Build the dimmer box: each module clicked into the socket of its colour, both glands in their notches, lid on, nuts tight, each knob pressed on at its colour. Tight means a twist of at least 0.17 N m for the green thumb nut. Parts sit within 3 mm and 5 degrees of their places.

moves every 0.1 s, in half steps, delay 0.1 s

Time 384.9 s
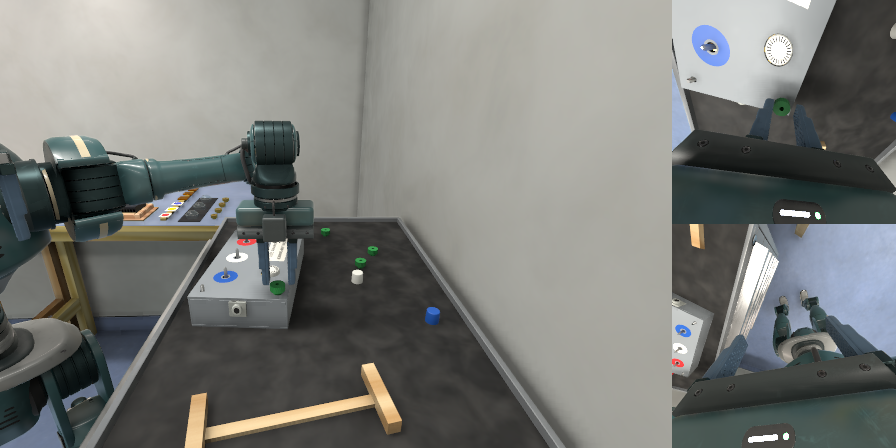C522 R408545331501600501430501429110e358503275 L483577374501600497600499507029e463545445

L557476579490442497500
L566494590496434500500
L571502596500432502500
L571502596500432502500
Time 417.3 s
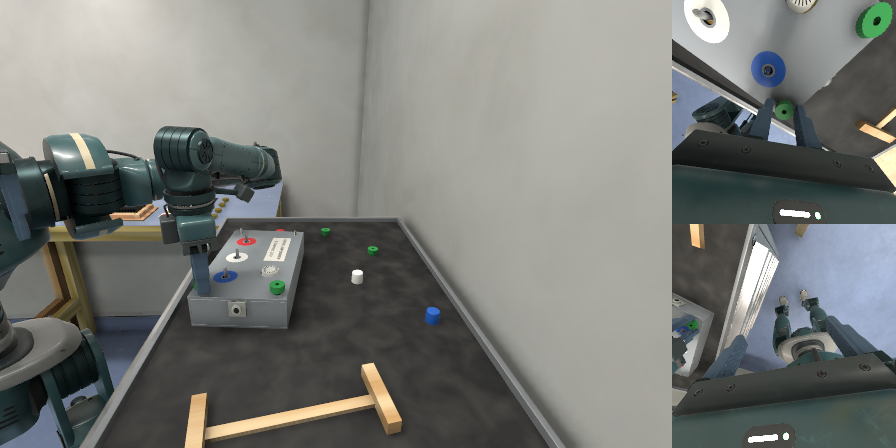C522 R408545331501600501430501429110e358502275 L452580374500600500555500416029e463547445

L500500500500384500500
L500500500500384500500
L500500500500384500500
L500500500500384500500
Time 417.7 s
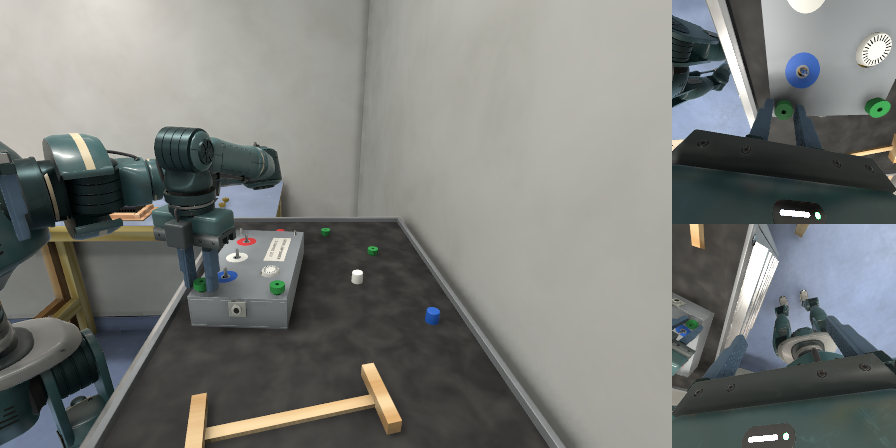C522 R408545331501600501430501429110e358502275 L452580374500600500596500473029e463547445

Re500502500 L500500500500386500500e498492504
L500500500500386500500
L500498500498384500500
L500500500498388500500
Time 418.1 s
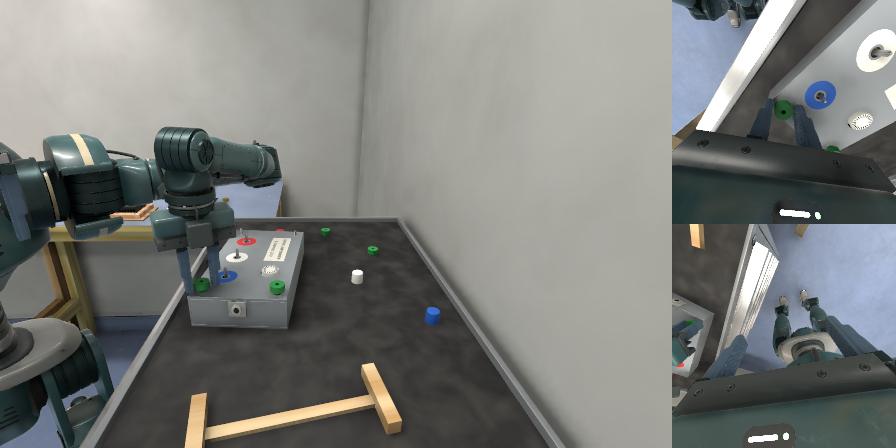C522 R408545331501600501430501429110e358502275 L452580374500600500579500561029e463546446

L500500500500408500500
L500500500500436500483
L500500500500484500500
L500500500500532500500
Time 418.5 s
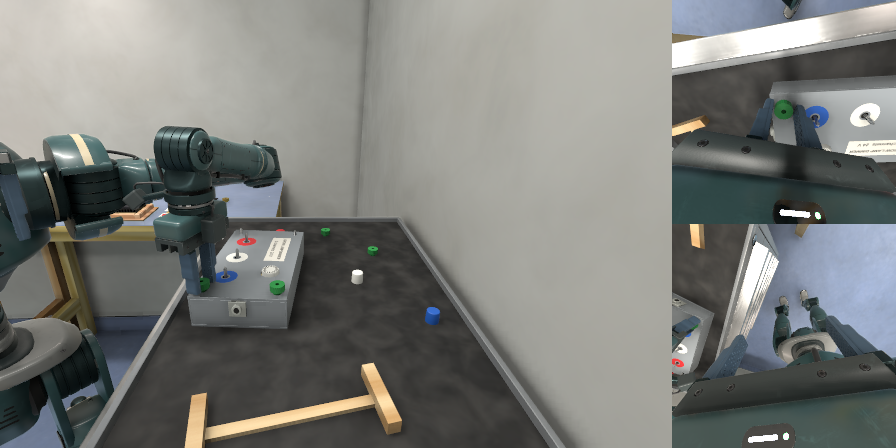C522 R408545331501600501430501429110e358502275 L452580374500600500525500597028e463546446

L500500500500574500500
L500500500502600500500
L500500500502612500500
L500500500500612500500
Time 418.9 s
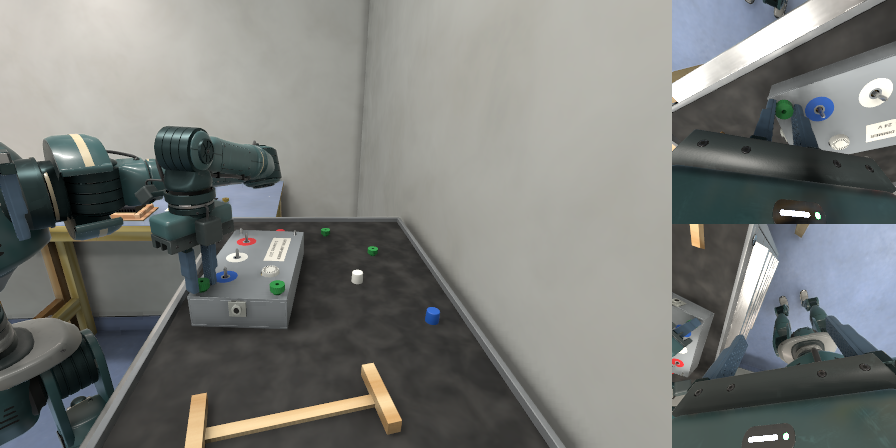C522 R408545331501600501430501429110e358502275 L452580374500600500563500577023e463547446

L500500500500612500500
L500500500500612498500
L500500500500612498500
Re500500502 L500500500500612498500e498494502
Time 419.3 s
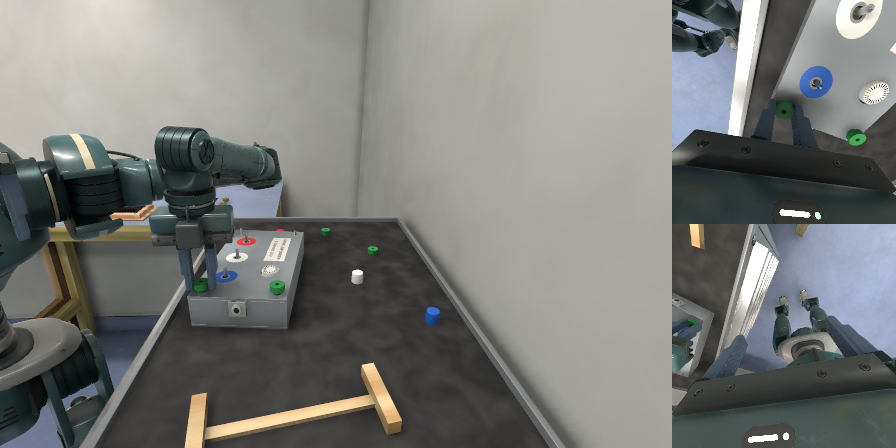C522 R408545331501600501430501429110e358502275 L452580374500600500600500508023e463547445

L500500500500614498500
L500500500500614498500
L500500500500612498500
L500500500500612498500
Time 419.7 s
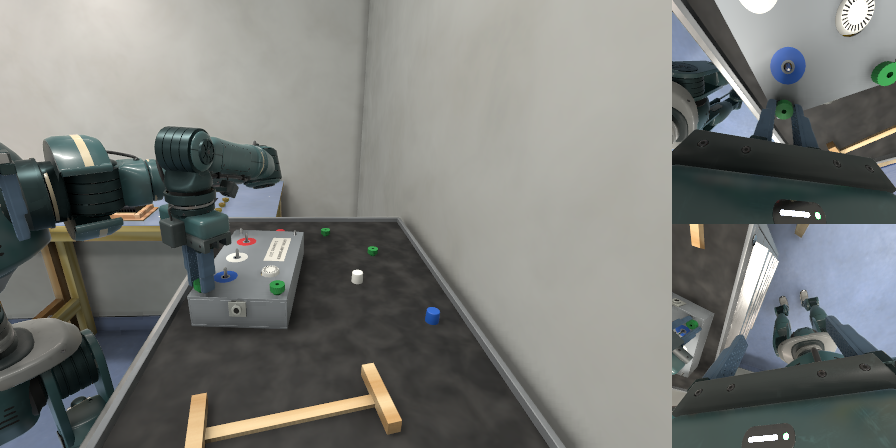C522 R408545331501600501430501429110e358502275 L452580374500600500575500433023e463547445

L500500500500612498500
L500500500500612498500
L500500500500612500500
L500502500500612500500
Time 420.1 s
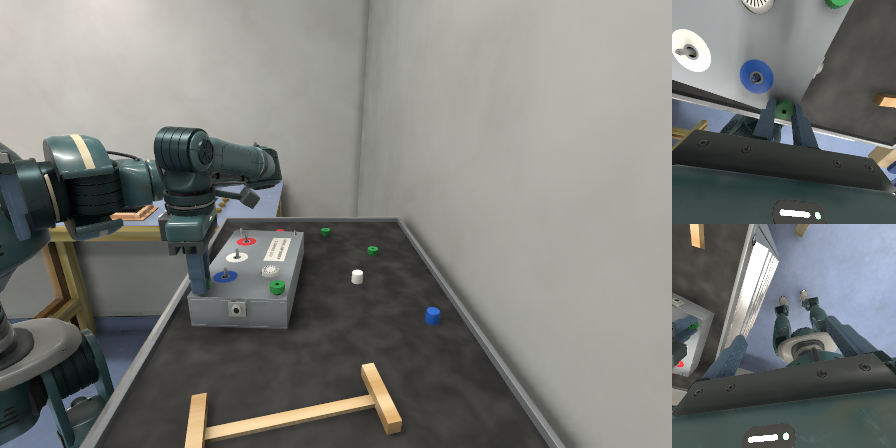C522 R408545331501600501430501429110e358502275 L452580374500600500504500400023e463547445

L500500500500500500500
hold
hold
hold
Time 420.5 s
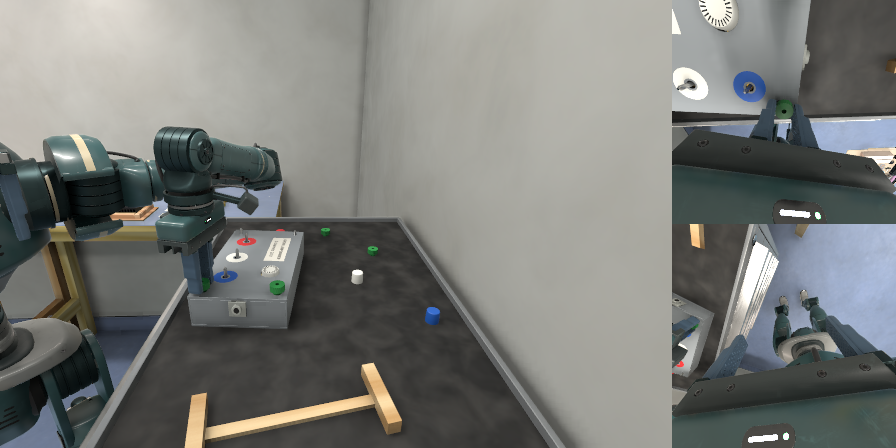C522 R408545331501600501430501429110e358502275 L451580374500600500483500401023e463548445

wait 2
L500500500500504500500
L500500500500510500500
L500500500500518500500
L500500500500524500500
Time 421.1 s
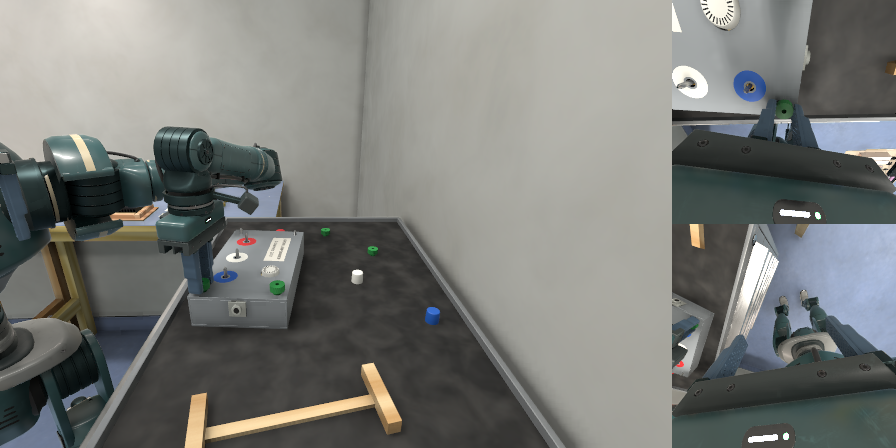C522 R408545331501600501430501429110e358502275 L451580374500600500482500402023e463548445

L500500500500522500500
L500500500500518500500
hold
hold
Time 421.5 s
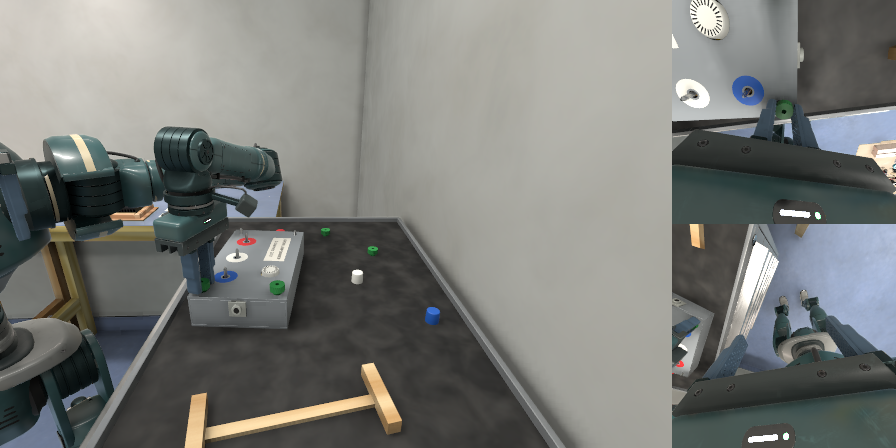C522 R408545331501600501430501429110e358502275 L452580374500600500470500405023e463548445

hold
L500500500500504500510
L500500500500504500506
hold
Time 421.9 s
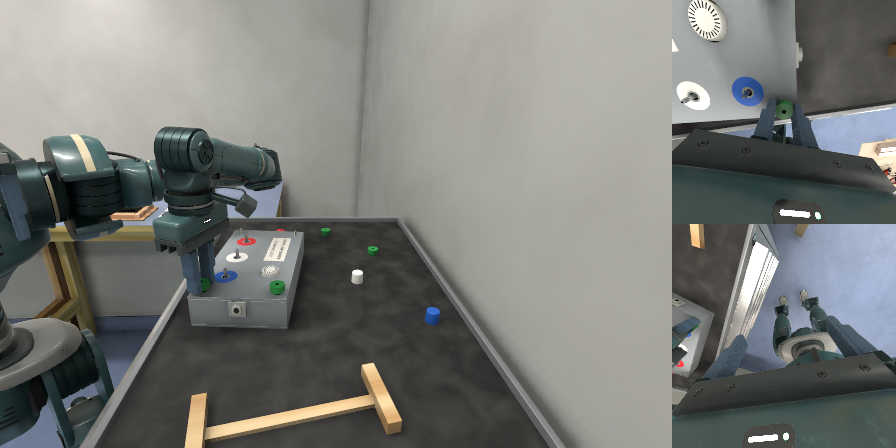C522 R408545331501600501430501429110e358502275 L452580374500600500468500405023e463548445

hold
L500492500498500500500
L502478502494498501500
L515464513488482501507
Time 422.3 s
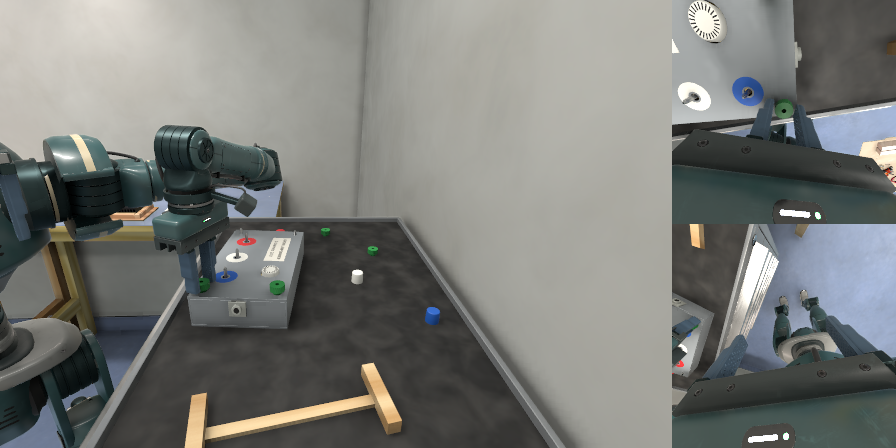C522 R408545331501600501430501429110e358502275 L452579374500600499467499406029e463548445

L537456531484456501500
L557462549486432503500
L570480562492416503500
L574496566496408504500
